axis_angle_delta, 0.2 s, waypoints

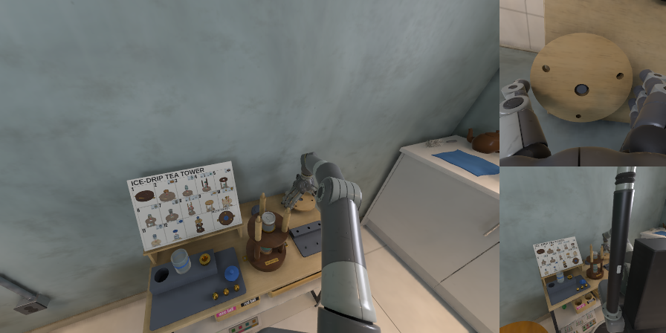R 798 -49 34, -1 1 -100, -54 84 1, 152, tips 0 -106 167, 30 104 170, 0 104 169, -30 104 170. Base. Camera 27 167 811, 81 9 -58, 12 -99 0

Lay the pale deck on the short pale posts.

position: 0.0 0.0 -0.3; rotation: 0.42 -0.91 -0.01 0.1; thumb: 0.0 0.0 0.0; index: 0.0 0.0 0.0; middle: 0.0 0.0 0.0; ring: 0.0 0.0 0.0
base: 0.0 0.0 0.0
